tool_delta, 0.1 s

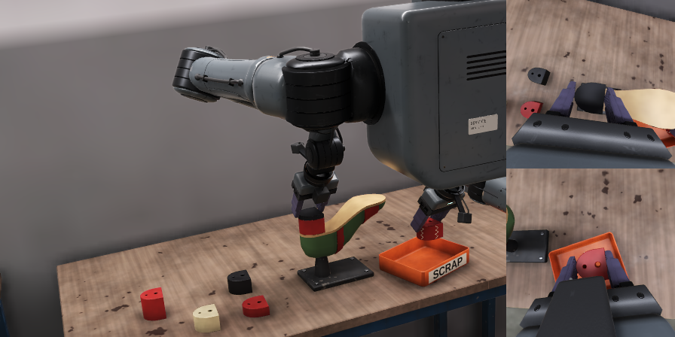R 374 651 1509, -28 82 50, 88 1 48, 53. L 78 567 1466, -19 82 54, 95 0 32, 54. Base. Camera 1524, -3 30 95, 100 10 0

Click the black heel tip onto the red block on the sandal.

R479500530500500500491 L500500500500500500519 B500500500
